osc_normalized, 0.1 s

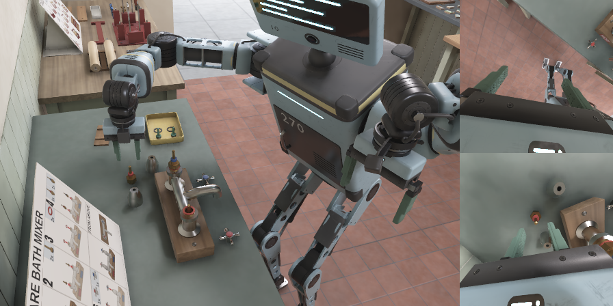R 540 -293 108, -1 1 -100, -87 50 1, 45. L 339 351 342, 0 0 -100, 0 -100 0, 110. Base. Camera 900 587 850, -51 -60 -62, -79 62 5

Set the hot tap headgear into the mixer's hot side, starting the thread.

[0.001, -0.002, -0.028, -0.006, 0.001, 0.036, 0.18, 0.000, 0.000, 0.000, 0.000, 0.000, 0.000, -1.00, 0.000, 0.000, 0.000]
